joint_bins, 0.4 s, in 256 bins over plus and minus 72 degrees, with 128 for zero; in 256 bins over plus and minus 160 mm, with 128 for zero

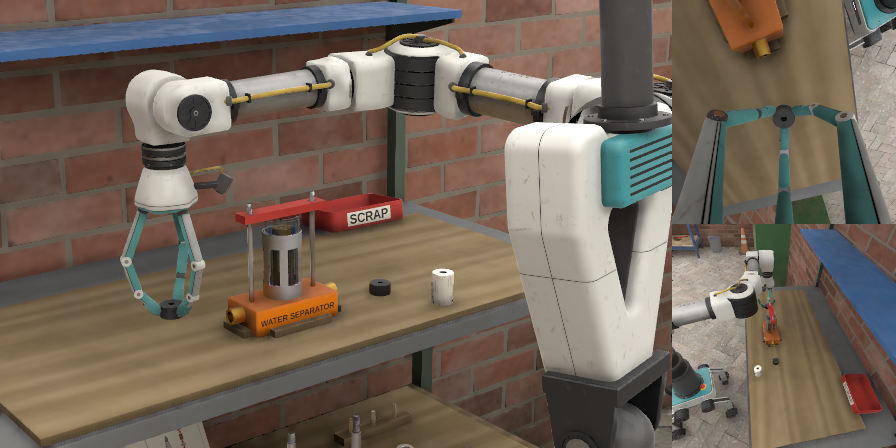R joints 100 9 -94 82 95 -88 -45, 632 80 79, 0 0 -100, -46 89 0, 27, tips 0 -20 199, 17 10 199, -17 11 199. Torso joints 286. Base. Camera -491 1066 637, 61 -74 -29, -77 -64 -1

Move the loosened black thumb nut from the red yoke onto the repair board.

123 128 125 127 124 132 133 18 128 124 129 132 131 130 123 131 130 129 128 128 128
